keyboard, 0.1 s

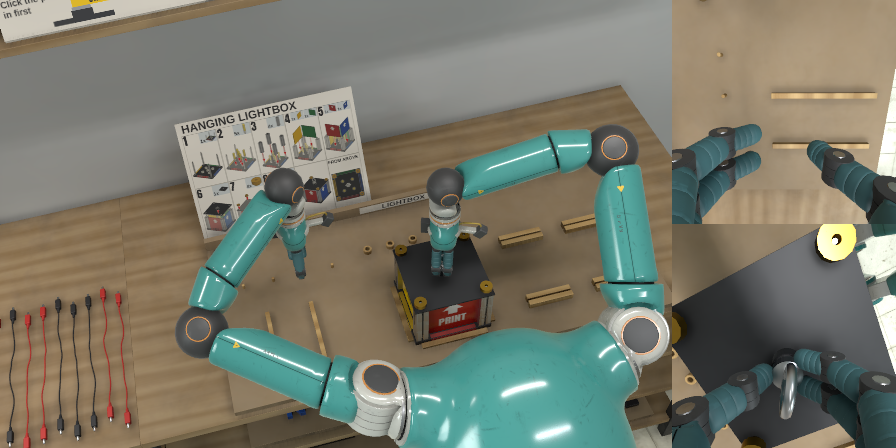R 115 1377 1009, 0 100 0, -16 0 -99, 15, tips 0 -16 145, 12 16 146, -12 16 146. L -181 1344 1000, 0 100 0, 18 0 -98, 34, tips 0 26 146, 12 -25 147, -12 -25 146. Base. Camera 1549, -6 77 63, 100 8 0

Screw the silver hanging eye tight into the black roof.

R> d1 e12 x14 index 0 -1 0 L> x1
